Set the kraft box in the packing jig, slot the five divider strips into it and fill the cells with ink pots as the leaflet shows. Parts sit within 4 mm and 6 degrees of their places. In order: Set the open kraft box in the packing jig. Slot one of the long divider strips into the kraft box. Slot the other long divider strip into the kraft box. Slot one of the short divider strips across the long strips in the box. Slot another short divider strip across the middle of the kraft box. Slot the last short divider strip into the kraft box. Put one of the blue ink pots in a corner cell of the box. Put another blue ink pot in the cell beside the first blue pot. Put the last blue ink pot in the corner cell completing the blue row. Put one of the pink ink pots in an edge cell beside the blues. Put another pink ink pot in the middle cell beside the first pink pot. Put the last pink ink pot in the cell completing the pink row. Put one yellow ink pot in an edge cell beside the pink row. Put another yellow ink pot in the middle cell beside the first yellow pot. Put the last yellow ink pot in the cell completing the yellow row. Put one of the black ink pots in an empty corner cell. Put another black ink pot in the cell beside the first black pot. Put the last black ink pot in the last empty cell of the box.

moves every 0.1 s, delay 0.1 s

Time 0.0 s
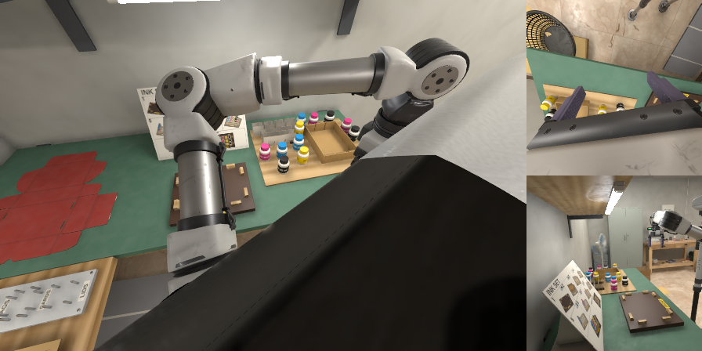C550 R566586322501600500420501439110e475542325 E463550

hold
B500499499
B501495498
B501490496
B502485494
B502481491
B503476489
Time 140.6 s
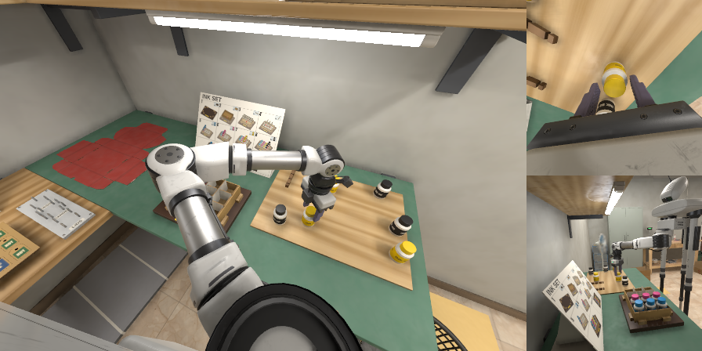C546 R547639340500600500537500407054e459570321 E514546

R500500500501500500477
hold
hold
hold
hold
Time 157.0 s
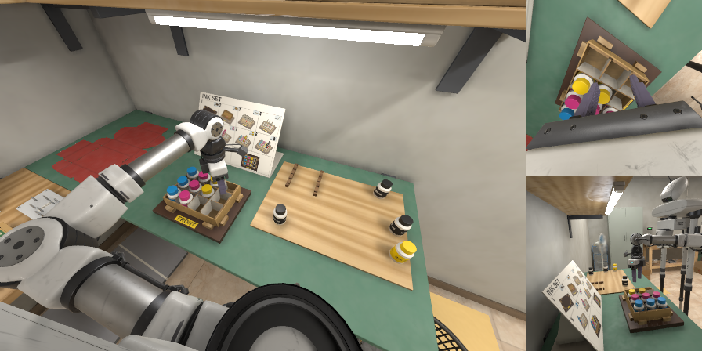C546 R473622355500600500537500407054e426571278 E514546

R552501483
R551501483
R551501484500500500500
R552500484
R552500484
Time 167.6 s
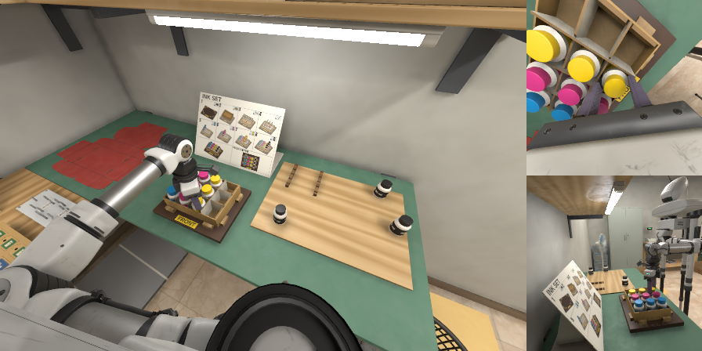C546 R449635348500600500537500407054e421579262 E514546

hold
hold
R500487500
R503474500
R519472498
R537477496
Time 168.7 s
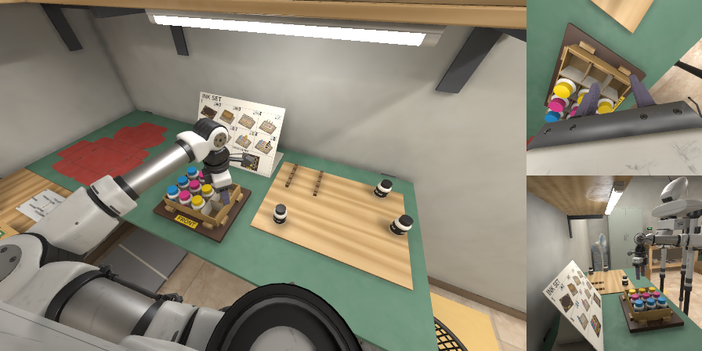C546 R478623345500600500537500407054e423572271 E514546

R554502494
R554502494
R555502494
R554504494
R550507495
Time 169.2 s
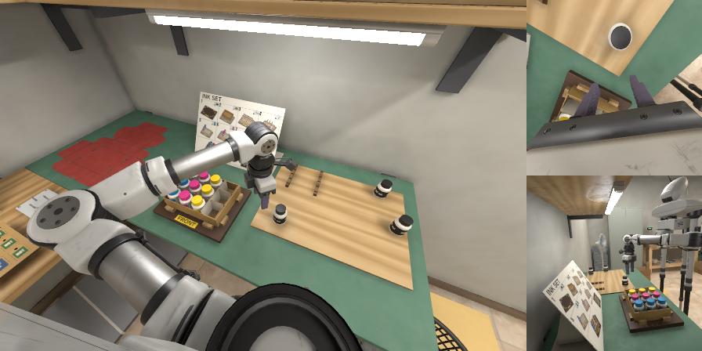C546 R507624342500600500537500407054e431570289 E514546

R537511496
R523514498
R511510499
hold
hold
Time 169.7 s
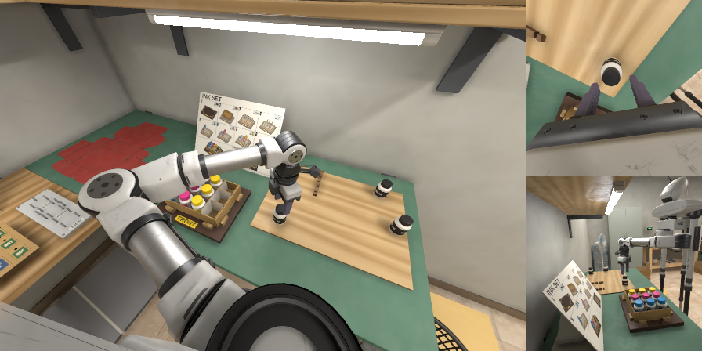C546 R522629340500600499537499407054e439570302 E514546

hold
R499510503501501500500
R499520505e501512502
R499523504e501514502
R499520502e499512500
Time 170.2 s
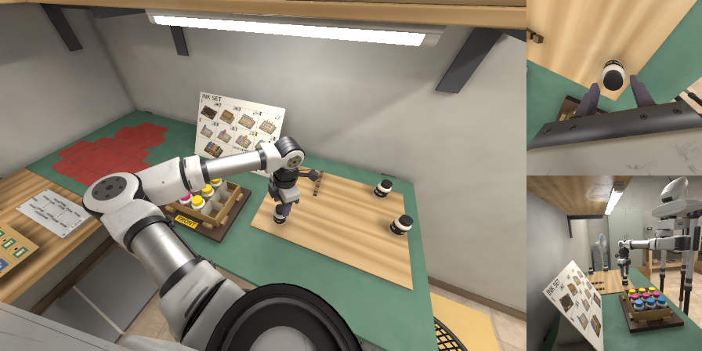C546 R522633341500600500537500407054e439573302 E514546

R500512501
R500504500
hold
R500500500500500500477
hold
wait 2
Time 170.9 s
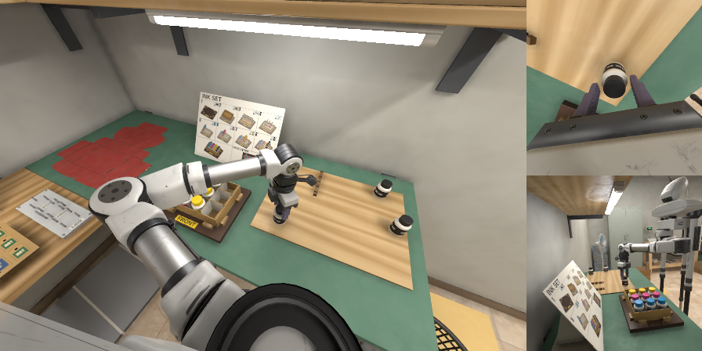C546 R522639342500600500536500407054e439576303 E514546

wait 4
R500500500500500500494
hold
hold
R500487500
R499473500
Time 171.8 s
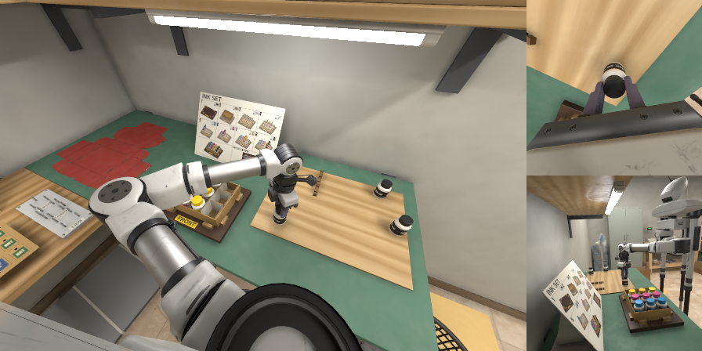C546 R522639342500600500536500407036e439576303 E514546

R498460500
R496452502
R489451506
R479456511
R468469517
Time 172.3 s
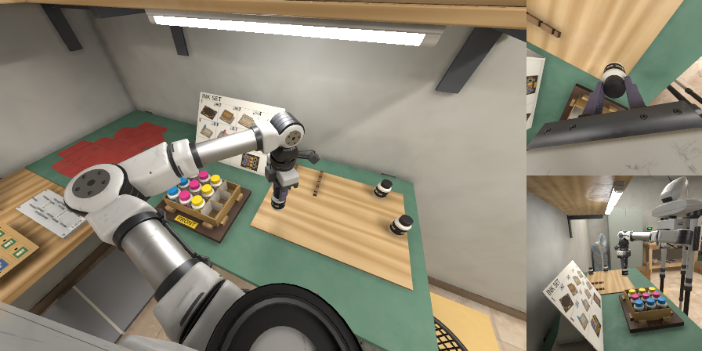C546 R518615344500600500536500407036e439566300 E514546

R460481522
R455491524
R453497525e490507486
R453500525500499500500e492505488
R454501525e495491488
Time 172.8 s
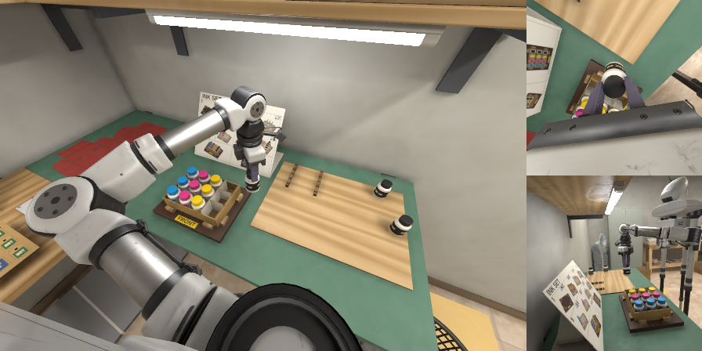C546 R495608356501600500537500407035e433564292 E514546

R454503525e496489489
R457505523
R468511517
R481514511
R492509505
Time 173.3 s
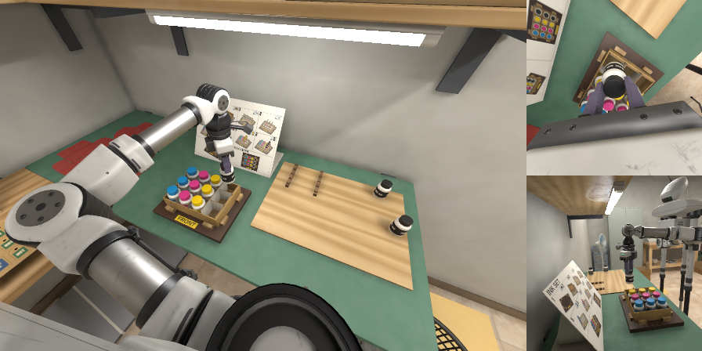C546 R474612367501600500537500407035e431563287 E514546

R498502502
hold
hold
R502508500
R502517499
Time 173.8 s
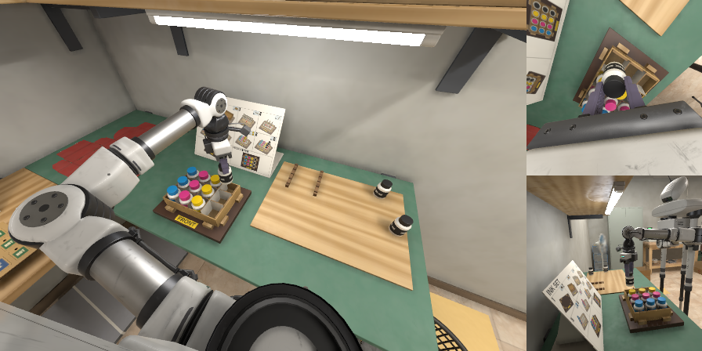C546 R473614368500600500537500407035e431565288 E514546

R501519499
R500517500499500500500
R500517500
R500518500
R501521500
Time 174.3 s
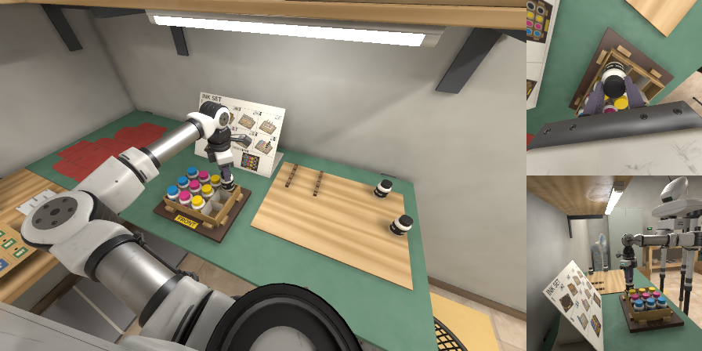C546 R473624368500600500537499407035e430569288 E514546

R501523500
R500521500
R500517500
R500510500
hold
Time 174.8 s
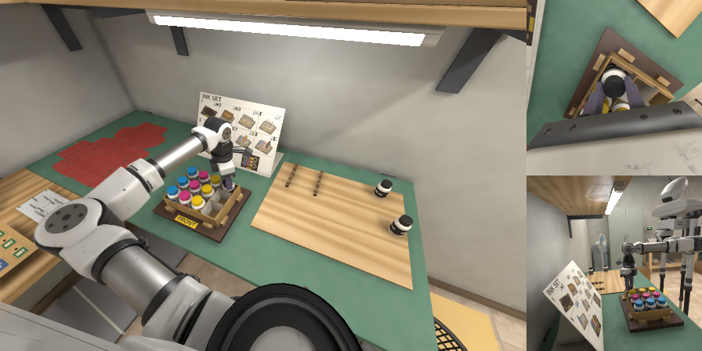C546 R473635368500600500537499407035e430574288 E514546

hold
hold
R499500500500500500519
hold
hold
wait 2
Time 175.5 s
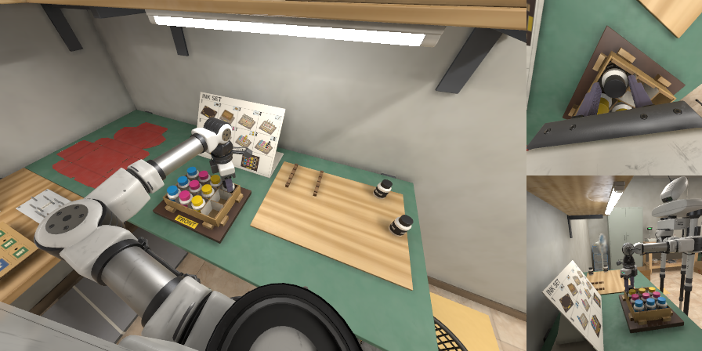C546 R473635368500600500537500407055e430575288 E514546

hold
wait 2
R500487500
R503475500
R518471500
R535476500
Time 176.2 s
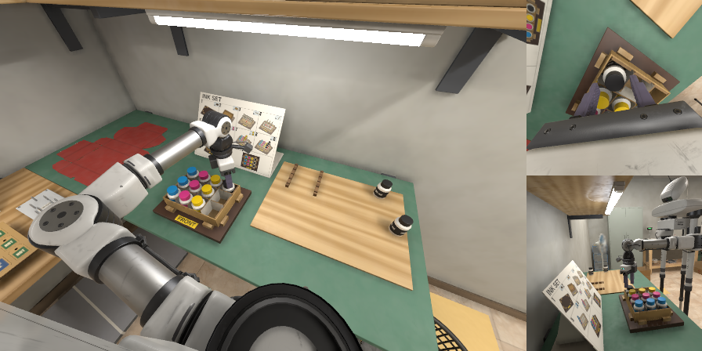C546 R474628368500600500537500407054e430572288 E514546

R546485501
R551494501
R553499502
R554500501
R554501501e524501529
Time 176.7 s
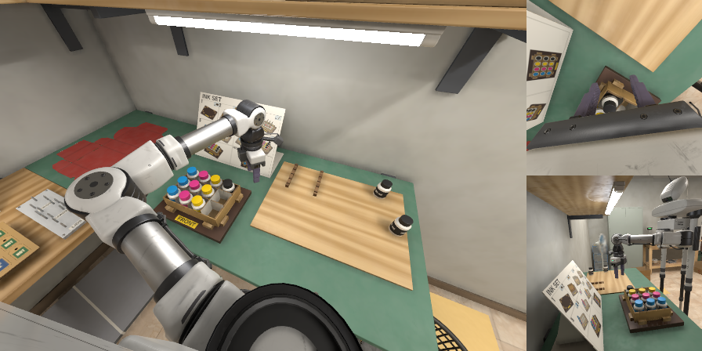C546 R500622369500600499537499407054e438567300 E514546

R553501501501500500500e526503529
R553501501e528500528
R553501501e532498528
R553501501e534499527
R553501501
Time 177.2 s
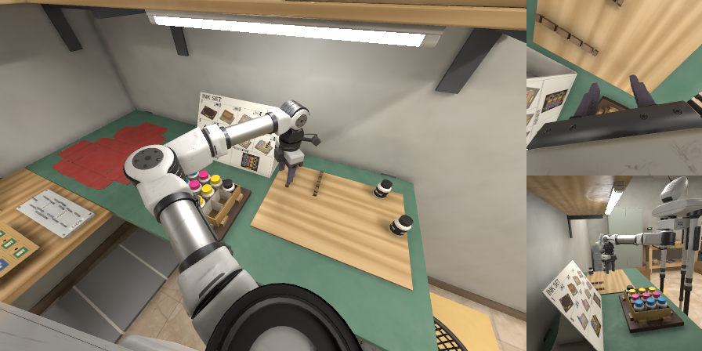C546 R529623369500600500537500407054e453567316 E514546

R553500501
R553500501
R554500501
R554500501
R553501501
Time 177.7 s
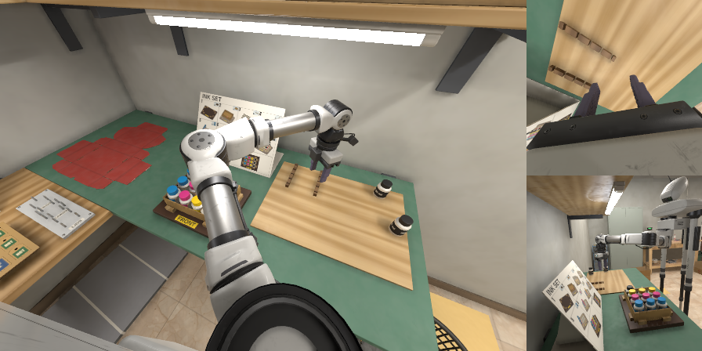C546 R559623369500600500537500407054e475566329 E514546

R553501501
R553500501
R554500501
R554500501
R553501501
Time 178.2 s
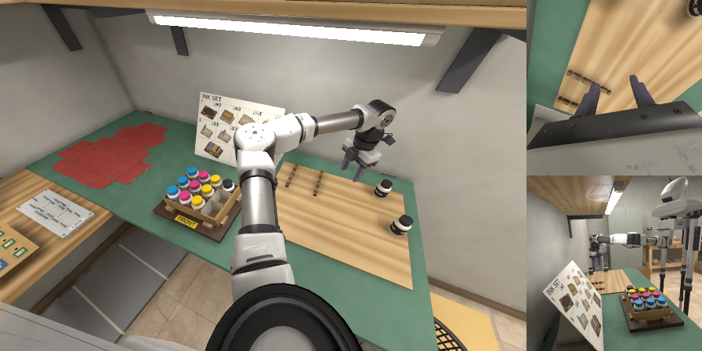C546 R588623370500600500537500407054e501566336 E514546

R553501501
R553501501
R553503501
R549507501
R536512501
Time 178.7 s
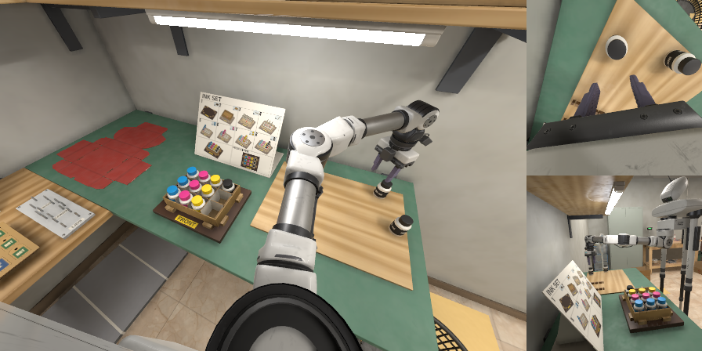C546 R617624370500600499537500407054e531568334 E514546

R522514501
R510509501
hold
hold
hold
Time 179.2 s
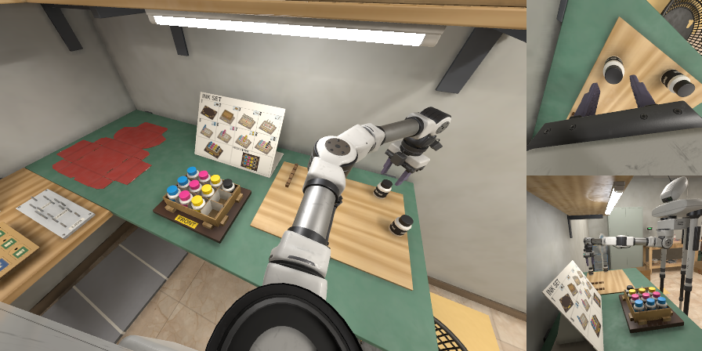C546 R625629370500600500537500407054e544571330 E514546

R501511501
R502521502
R502525501
R501521501
R500512501
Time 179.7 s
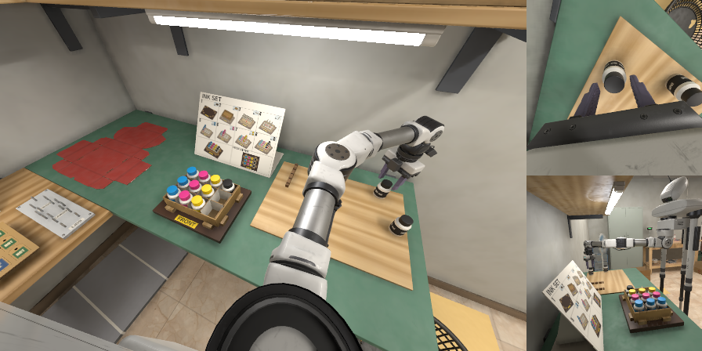C546 R626637371500600500537500407054e545575330 E514546

hold
R500500500
R500500500500500499477
hold
hold
hold
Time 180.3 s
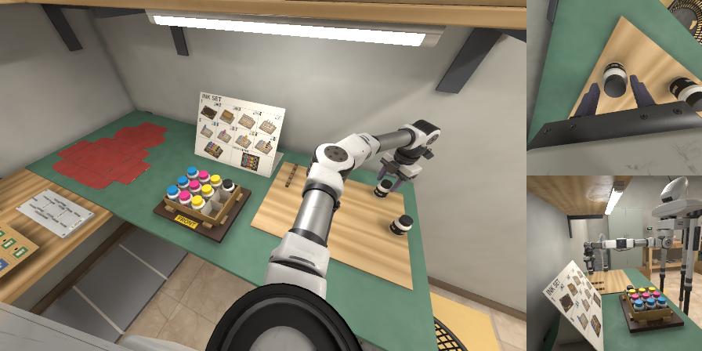C546 R626639371501600500537500407054e544576330 E514546

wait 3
R500500500500500500495
hold
hold
R500488500
R500474500
R499459499
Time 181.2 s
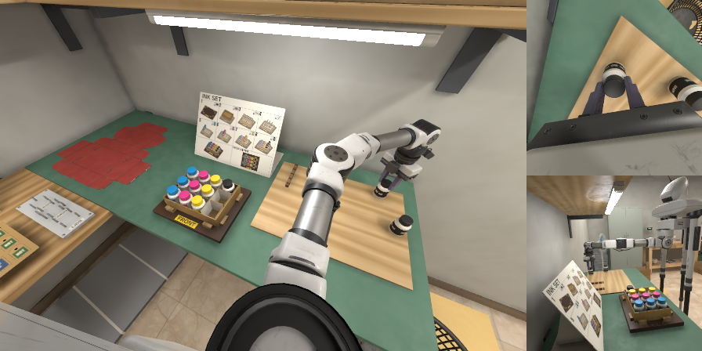C546 R626637371501600500537500407035e544575330 E514546

R496451499
R487450499
R476455498
R464467497
R455479496
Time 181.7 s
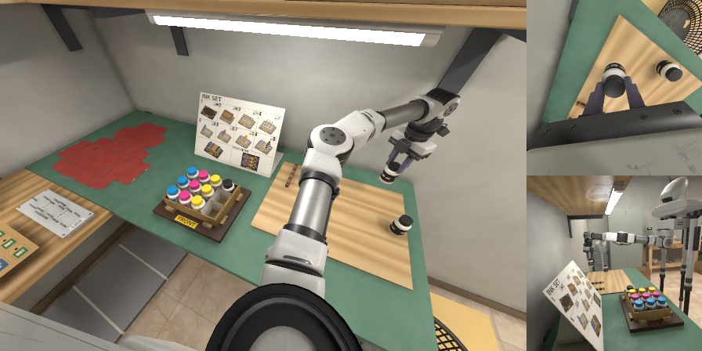C546 R620613370501600500537500407035e538563331 E514546

R448491495e444495510
R446497495e443500507
R446501495
R447501495
R447501495
